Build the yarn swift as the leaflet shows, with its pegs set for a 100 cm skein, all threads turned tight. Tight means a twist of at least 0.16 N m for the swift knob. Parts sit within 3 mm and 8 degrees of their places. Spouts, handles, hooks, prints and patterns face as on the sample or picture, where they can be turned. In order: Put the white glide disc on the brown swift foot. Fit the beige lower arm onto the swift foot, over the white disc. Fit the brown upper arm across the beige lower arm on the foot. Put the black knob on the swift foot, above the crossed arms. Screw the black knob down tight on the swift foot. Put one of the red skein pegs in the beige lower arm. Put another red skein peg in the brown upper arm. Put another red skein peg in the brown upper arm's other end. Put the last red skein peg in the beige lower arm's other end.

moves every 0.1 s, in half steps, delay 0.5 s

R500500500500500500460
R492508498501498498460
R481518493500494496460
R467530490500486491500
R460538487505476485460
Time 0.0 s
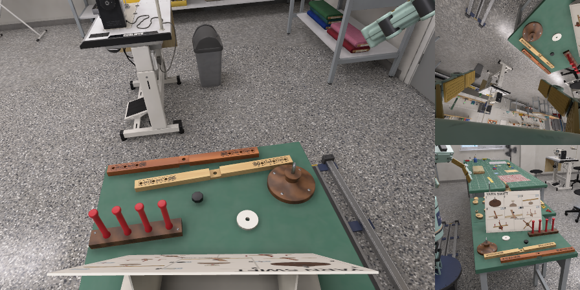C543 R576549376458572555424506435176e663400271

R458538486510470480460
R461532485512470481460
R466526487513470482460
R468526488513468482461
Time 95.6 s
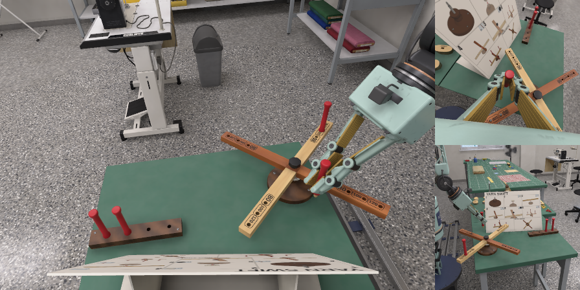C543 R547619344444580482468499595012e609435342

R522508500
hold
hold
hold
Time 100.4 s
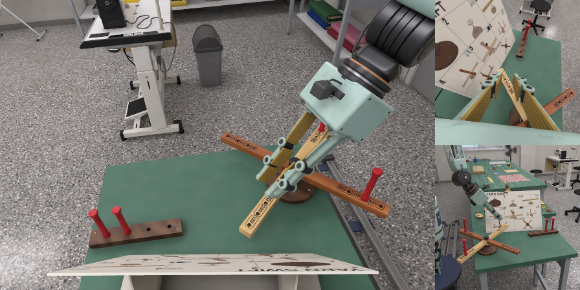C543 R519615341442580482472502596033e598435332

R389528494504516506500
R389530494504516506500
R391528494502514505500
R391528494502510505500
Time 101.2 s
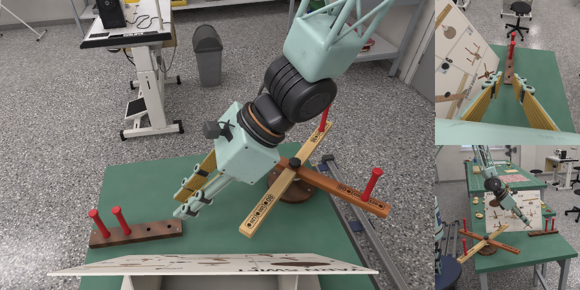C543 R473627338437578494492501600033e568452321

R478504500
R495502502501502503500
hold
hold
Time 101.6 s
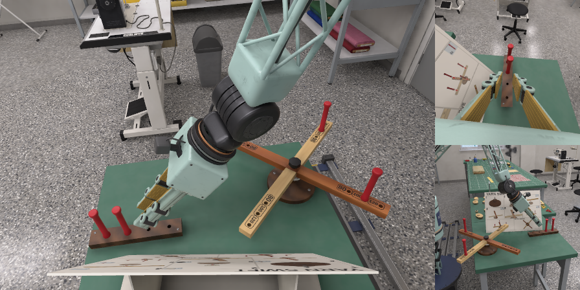C543 R454632337436577496495501600033e556462317

R488512501
R476522499
R462532499
R458532499
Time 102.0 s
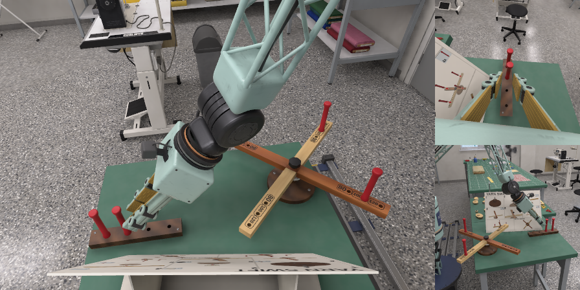C543 R447633336436577497496500600033e553465316

R462530499
R474522498
R487508500501502503500
R496502500
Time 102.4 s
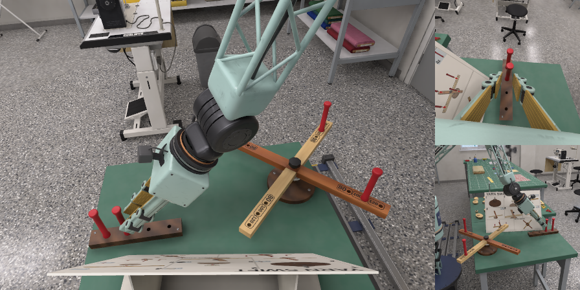C543 R445636336436576497496500600033e551467316

hold
hold
hold
R500500500500500500474
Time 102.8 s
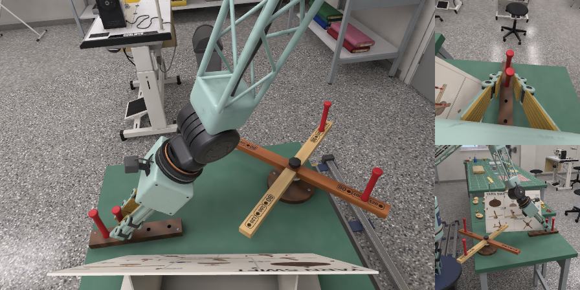C543 R437642336436577497496500600033e545475316

hold
hold
hold
hold
hold
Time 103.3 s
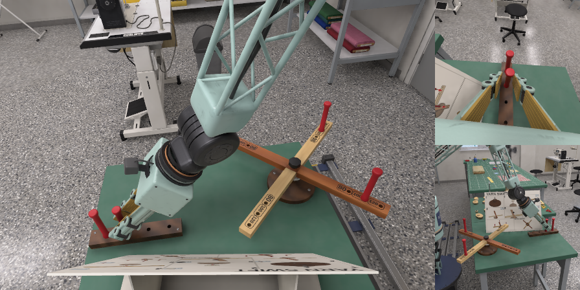C543 R437642336435576498496500600033e545475315

hold
hold
R500486500
R501472503
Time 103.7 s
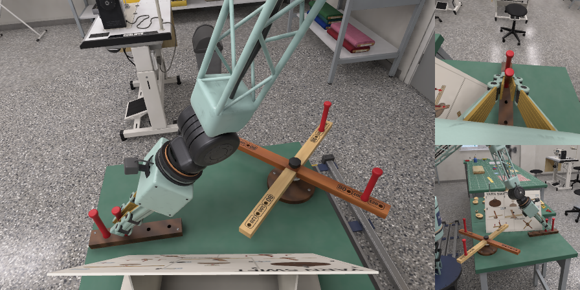C543 R437642336435576498496500600013e545475315

R506470505
R514478512
R534482530500502500500
R556478548500506500500
R570478562498510499500
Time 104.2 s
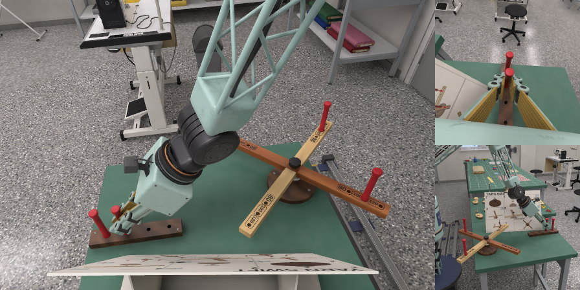C543 R437640336435576498496500600012e545474315

R577480570498512499500
R580482572501514498500
R580484572501514498500
R580482572501514498500
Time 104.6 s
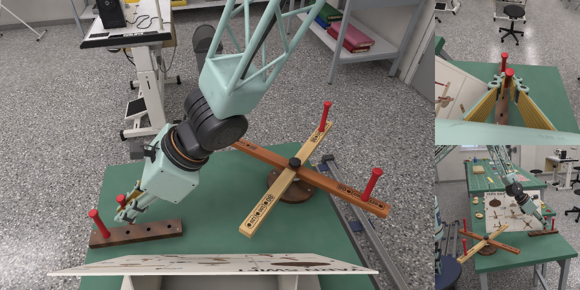C543 R442635341435576499498499600012e549469316

R581482574499514497500
R580484573499516497500
R578484573501516498500
R580484572501516498500
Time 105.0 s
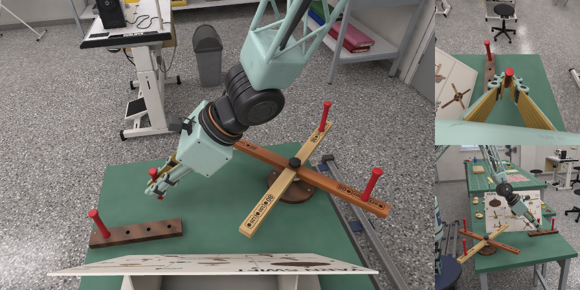C543 R456631354434575503506500600012e559463324

R580484573502516496500
R580484573502514496500
R580486572499514497500
R577486570501514498500
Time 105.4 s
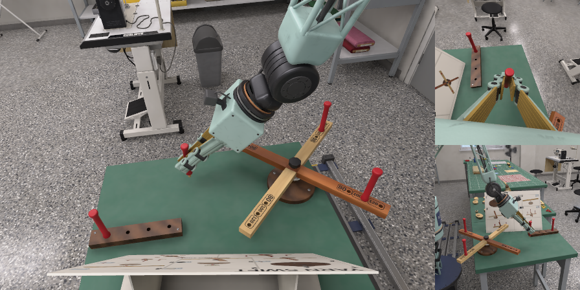C543 R476627371435576511518501598012e570457332

R569486564501512498500
R550494547
R533498532501504498500
R515500514
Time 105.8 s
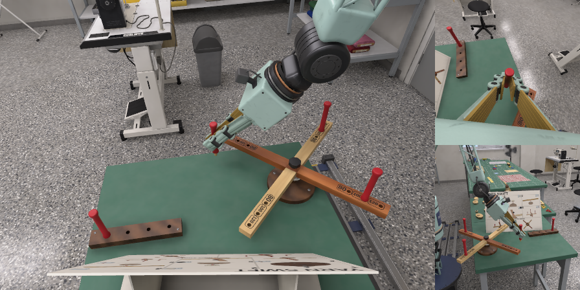C543 R491624385437576517526500596012e580452339

hold
R498500499
hold
hold
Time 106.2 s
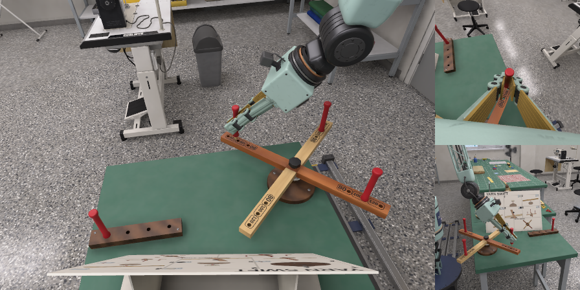C543 R505621398439576521533501594012e590449346

R497506501
R496514500
R497522501
R500528500
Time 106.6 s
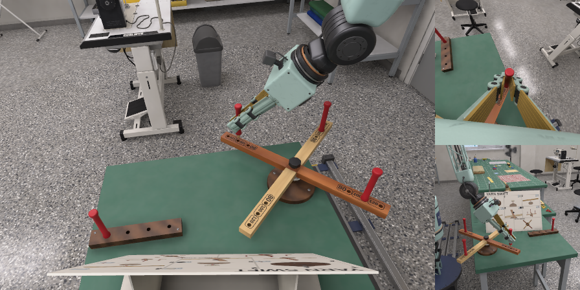C543 R507621400439576522534500594012e591449347

R501530498
R500530500
R500526500
R500524500
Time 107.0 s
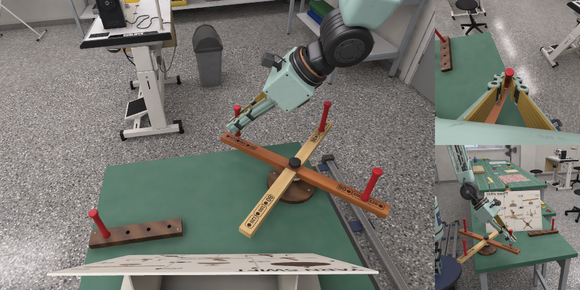C543 R506623400439576522534500594012e590450347

R500514500
R500510500500500500500
hold
hold
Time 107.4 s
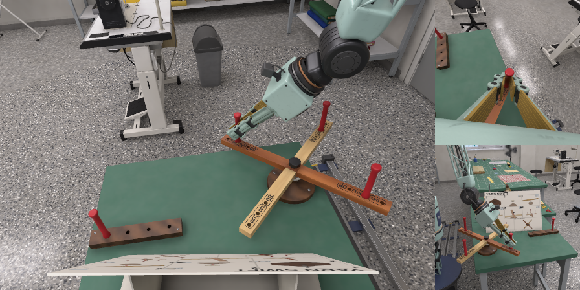C543 R507629400439576522534500594012e588454350

R500502500
R500494500502500501500
R502488501
R502486501501500503500
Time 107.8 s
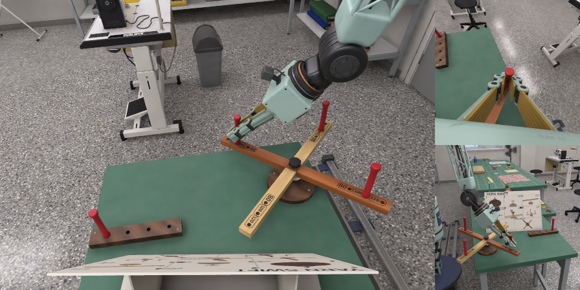C543 R507630400439576522534500594012e587456351

R500488500
R500496500500500500525
R500500500500500500500
hold
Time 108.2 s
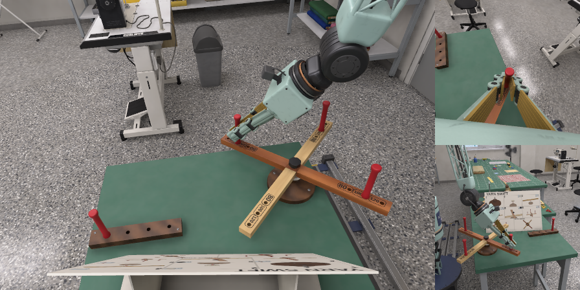C543 R507630400439576523534500594012e587455351

hold
hold
hold
R503500499
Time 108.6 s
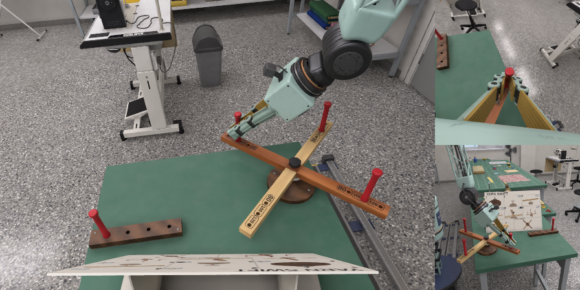C543 R507628400438575523534500594012e588454350

R513492496
R528482489
R550468476
R560462465500500500496
R542468447
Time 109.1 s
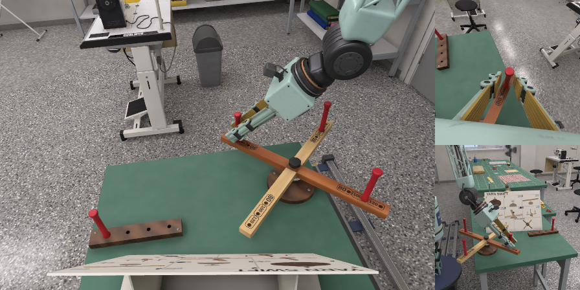C543 R507628400438575523534500594037e588454350

R508482435
R463500426499498497500
R434510422499494497500
R414520426499488497500
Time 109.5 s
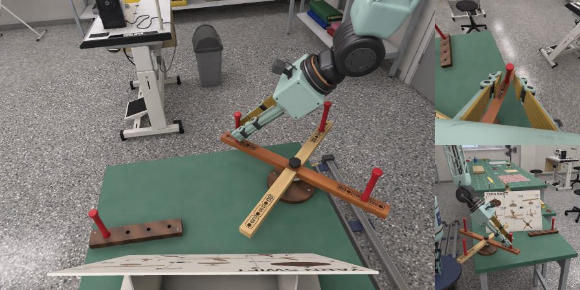C543 R511625398438575523535500594037e592450349

R411522433498486499500
R408520438498484499500
R405522439498482499500
R404520441498482499500
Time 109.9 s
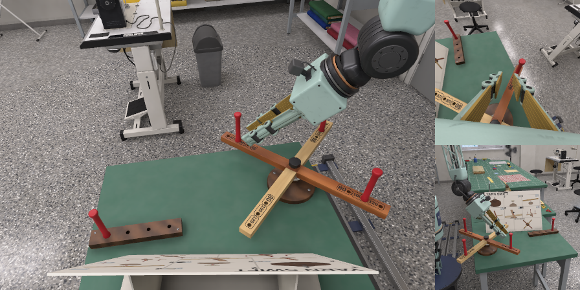C543 R517620387438574524535499594033e592444341

R403518443498484499500
R403518444498484499500
R404516445499482502500
R403516447499482502500
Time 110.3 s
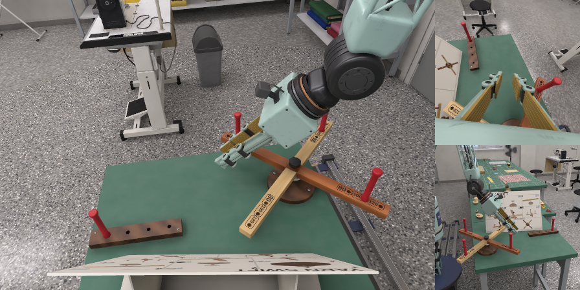C543 R497624370437576518526499596033e579448332

R401516448498484499500
R403512449498484499500
R402510451499484502500
R403510452499486502500
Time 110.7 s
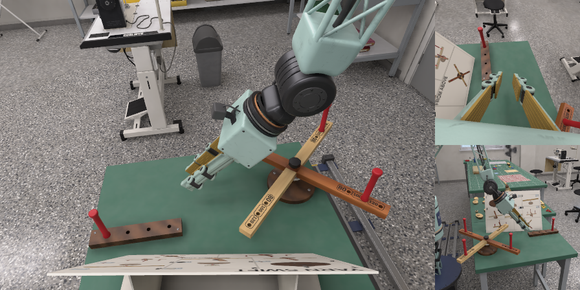C543 R476628357437577510515499599033e568454325

R411508455499488502500
R433506469
R458502481501496503500
R480500495
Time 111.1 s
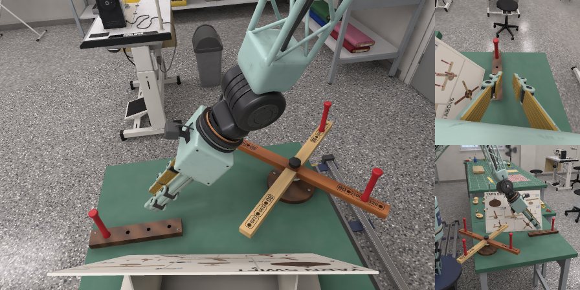C543 R455631346438578502503500600033e558461319

R493500501
hold
R500500500499500502500
hold
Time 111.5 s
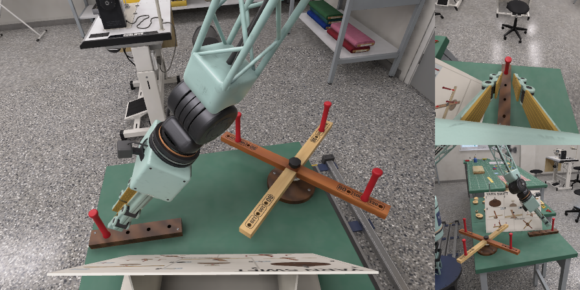C543 R437634336439579497495500600033e549468314

R488508501
R476518499
R463530497499500502500
R459532497
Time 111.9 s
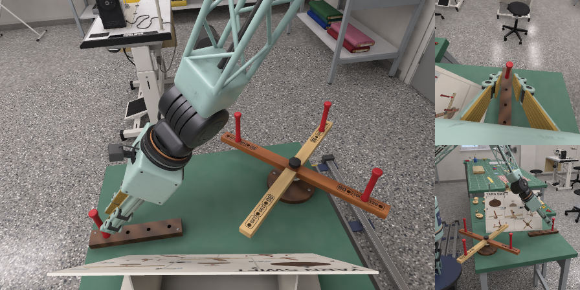C543 R435634335438579496494500600033e548469313

R462528499
R472520497
R487508498
hold
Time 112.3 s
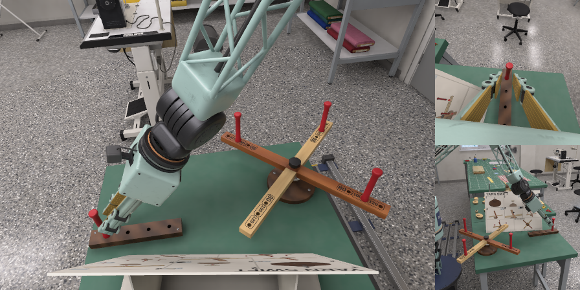C543 R432636335438578496494500600033e546472313

hold
hold
hold
R499500502500500500474
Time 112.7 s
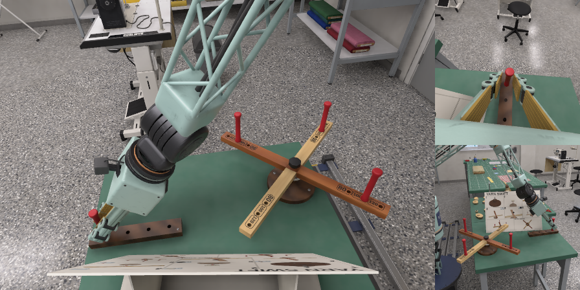C543 R425642334438578495493501600033e541479313

hold
R500500500
hold
hold
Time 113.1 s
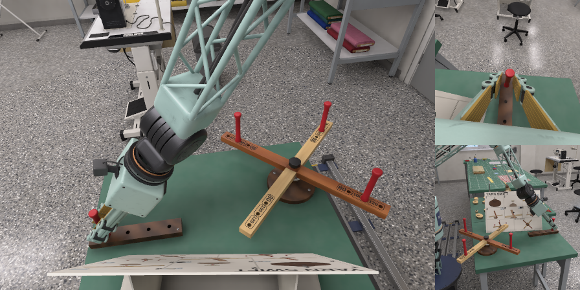C543 R425642334437578496494500600033e541480313

hold
hold
hold
R500484500
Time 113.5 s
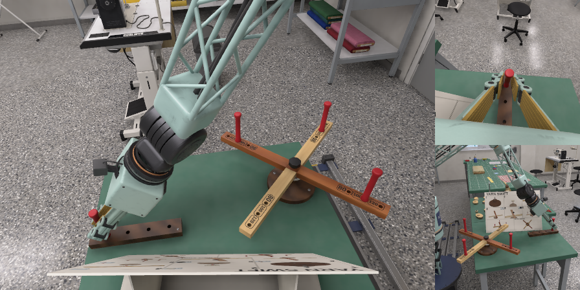C543 R425642335437578496494500600016e541480313

R502468501
R520456501
R541458503500502500500
R572462503500504500500
R597470504498504499500
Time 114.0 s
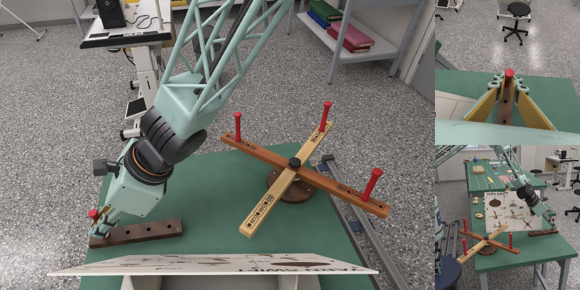C543 R425642334437578496494500600012e541480313

R608478503499504497500
R613484503497504496500
R612488500497506496500
R614490501498506495500
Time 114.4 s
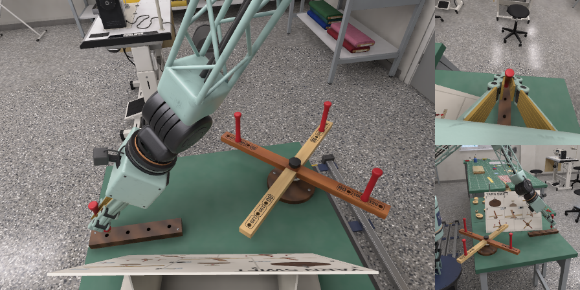C543 R428634335437577497495500600012e546472312

R612490500500504496500
R611488502500504496500
R612490500497506496500
R612490500497506496500
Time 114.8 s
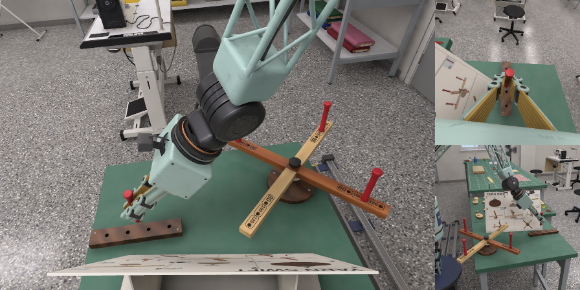C543 R450628336436577499499500600012e556460314

R609490501499506497500
R612490500500506496500
R607490500
R598494500497504496500
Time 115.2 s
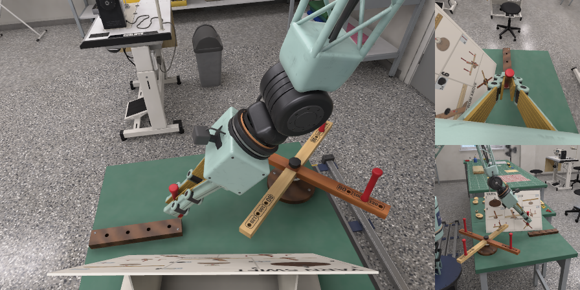C543 R474625337436577503503499600012e566450315

R572498500
R546500498
R521502499
hold
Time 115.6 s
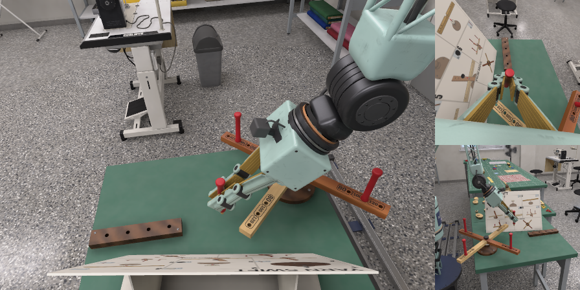C543 R498622338437577506509499600012e576443318

hold
hold
hold
R500508500502500501500
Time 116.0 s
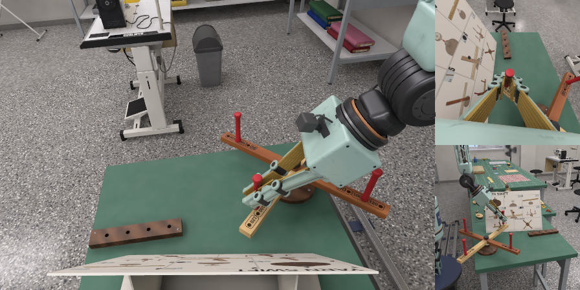C543 R514621338437578506510500599012e583439321

R502516501
R500524500
R500526500
R500528500
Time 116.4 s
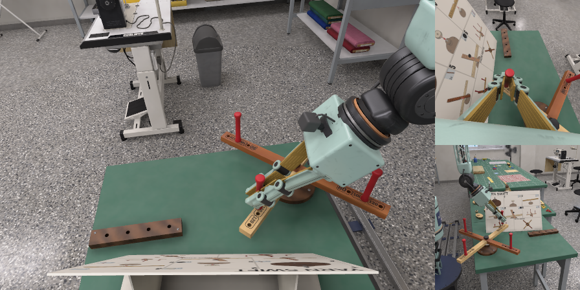C543 R515621338438578506510500599012e584439321

R500528500
R500526500
R500524500501500498500
R500516500
